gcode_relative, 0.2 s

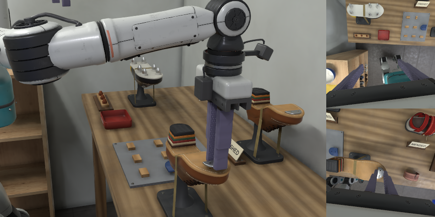R 417 -621 203, 0 0 -100, -18 -98 0, 22. L 336 161 430, 0 0 -100, 0 -100 0, 128. Camera 29 -1131 531, 44 83 -34, 88 -47 2

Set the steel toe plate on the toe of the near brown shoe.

T1 G91 G1 X-0.4 Y-0.4 Z-5.0 A0.0 B0.0 C0.0 S0.3
